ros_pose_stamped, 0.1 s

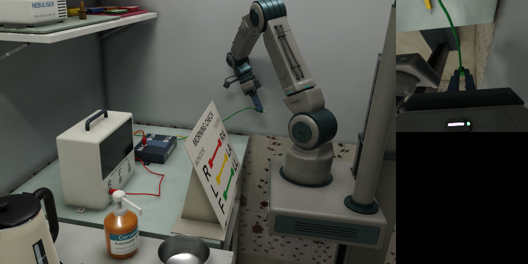R 226 -385 167, -48 15 -86, -9 -99 -12, 13. Base. Camera 217 1084 645, 16 -91 -38, -98 -19 2
pose: {position: {x: 0.2258, y: -0.3852, z: 0.1675}, orientation: {x: -0.964, y: 0.028, z: 0.253, w: 0.072}}
gripper: {position: 0.0126}
base: {forward: 0.0000, left: 0.0000, turn_left: 0.000}

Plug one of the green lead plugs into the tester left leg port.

pose: {position: {x: 0.1938, y: -0.3900, z: 0.1975}, orientation: {x: -0.969, y: 0.011, z: 0.233, w: 0.078}}
gripper: {position: 0.0000}
